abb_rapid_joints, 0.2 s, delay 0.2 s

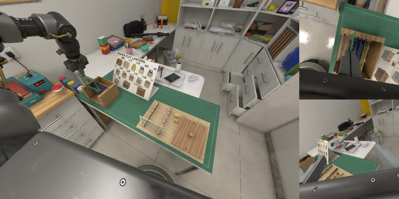R joints -39 57 65 132 -38 16 -88, 413 -438 384, 83 56 -7, 54 -83 -15, 110. L joints 131 55 -145 83 -76 10 9, 509 615 253, 6 25 -97, 98 -19 1, 1. Torso joints 706. Base. Head 18 49. Camera 124 24 644, 62 20 -76, 31 -95 0
T_ROB_R: MoveAbsJ [-38.8,57.1,64.8,132.1,-37.7,16.5,-88.5], vmax, fine, tool0;
T_ROB_R: g_MoveTo 110.0;
T_ROB_L: MoveAbsJ [131.3,55.2,-144.6,83.2,-75.8,9.6,9.2], vmax, fine, tool0;
T_ROB_L: g_MoveTo 0.8;
Set_torso [705.9];
Set_base [0.0,0.0,0.0];
Set_head [18.2,49.3];

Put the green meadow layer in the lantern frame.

T_ROB_R: MoveAbsJ [-38.8,57.2,64.8,132.2,-37.7,16.3,-88.4], vmax, fine, tool0;
T_ROB_L: MoveAbsJ [128.7,56.0,-142.2,85.3,-76.0,4.8,11.5], vmax, fine, tool0;
T_ROB_L: g_MoveTo 0.0;
Set_head [18.1,49.3];
